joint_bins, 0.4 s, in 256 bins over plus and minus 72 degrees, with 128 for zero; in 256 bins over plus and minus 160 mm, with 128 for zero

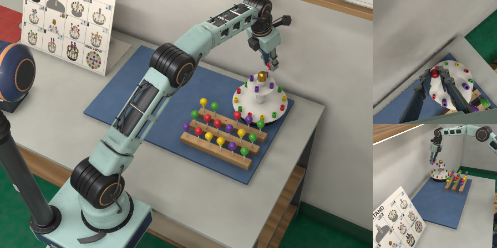R joints 15 50 3 51 -6 63 14, 730 -183 177, 24 -12 -96, -43 -90 0, 23. Torso joints 306. Base. Camera -441 -613 1421, 51 35 -78, 50 -87 -6

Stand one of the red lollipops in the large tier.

128 129 128 128 128 127 128 36 128 128 128 128
